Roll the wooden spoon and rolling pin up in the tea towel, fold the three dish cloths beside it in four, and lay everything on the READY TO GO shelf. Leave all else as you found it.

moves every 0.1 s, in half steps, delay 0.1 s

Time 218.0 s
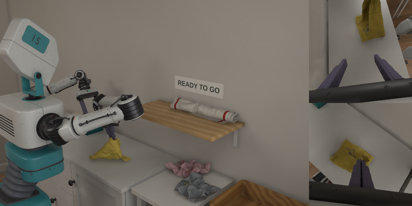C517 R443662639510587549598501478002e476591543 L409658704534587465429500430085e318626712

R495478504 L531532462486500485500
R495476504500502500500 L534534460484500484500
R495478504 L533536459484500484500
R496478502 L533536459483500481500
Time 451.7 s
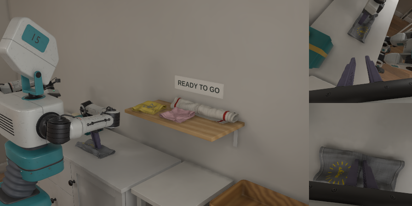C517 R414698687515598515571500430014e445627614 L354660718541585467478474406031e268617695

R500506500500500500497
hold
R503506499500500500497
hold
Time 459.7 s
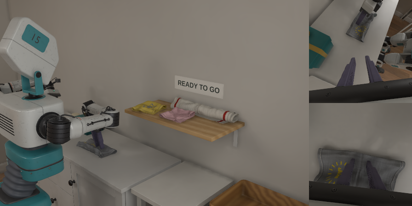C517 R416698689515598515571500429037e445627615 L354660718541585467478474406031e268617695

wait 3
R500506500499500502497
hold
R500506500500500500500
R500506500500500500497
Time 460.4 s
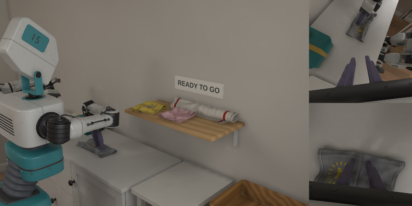C517 R416698689514598515571500429035e445627615 L354660718541585467478474406031e268617695

hold
R500506500500500500497
hold
R501508498500500500497
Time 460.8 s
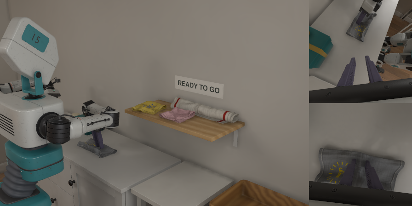C517 R416698689514598515571500429029e445627615 L354660718541585467478474406031e268617695

hold
R501508498500500500497
hold
R500508500498500499497
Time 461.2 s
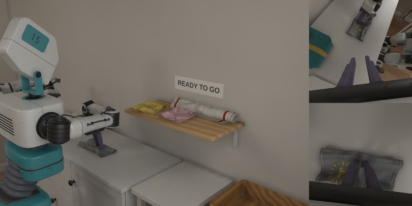C517 R416698689515598515571500429024e445627614 L354660718541585467478474406031e268617695

hold
R500506500500500500497
hold
R501508498500500500497
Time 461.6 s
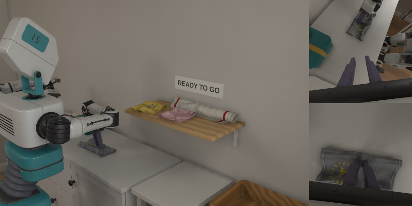C517 R416698689515598515571500429019e444627615 L354660718541585467478474406031e268617695

hold
R501506498500500500497
hold
R500508500499500502497
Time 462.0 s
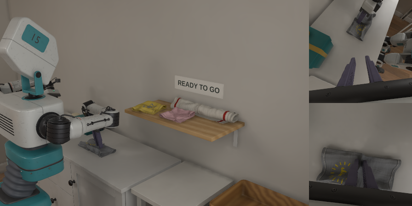C517 R416698689515598515571500429014e445627614 L354660718541585467478474406031e268617695

hold
R500508500498500499497
hold
R501506498500500500497
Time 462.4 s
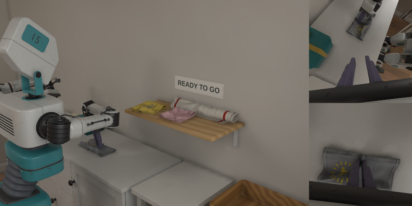C517 R416698689515598515571500429008e445627615 L354660718541585467478474406031e268617695

hold
hold
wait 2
R501508498498500499507
hold
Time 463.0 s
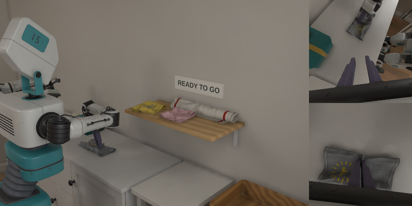C517 R416698689514598515571500429005e445627614 L354660718541585467478474406031e268617695

R501506498
hold
R501506498500500500507
hold
hold
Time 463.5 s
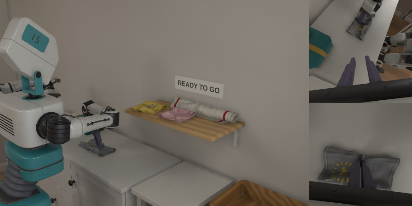C517 R416698689515598515571500429005e445627615 L354660718541585467478474406031e268617695

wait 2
R500490500
R501476498
R499456497
R499442497
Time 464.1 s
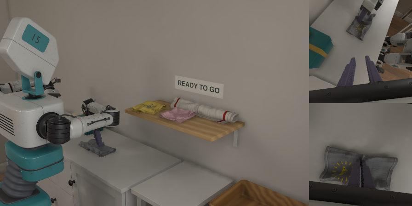C517 R416694689515598515571500429005e445626615 L354660718541585466478474406031e268617695

R499436497
R498436499
R498436499
R499434497502500501500
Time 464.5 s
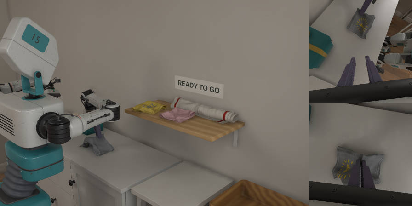C517 R416680688515598515571500429005e446619615 L354660718541585466478474406031e268617695

R500436496
R500436496504500500500
R499436495
R500438496503502499500
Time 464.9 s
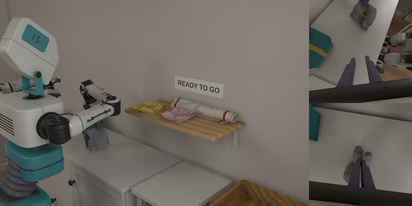C517 R416666688515597518571502429005e447612614 L354660718541585466478474406031e268617695

R500450496
R500464496502500501500
R501482498
R500494500
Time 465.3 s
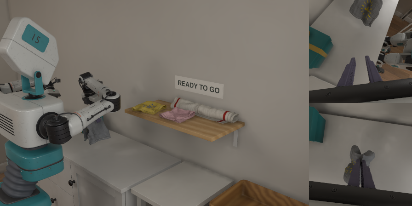C517 R416656687514597519570503429005e447606613 L354660718541585466478474406031e268617695

hold
hold
hold
hold
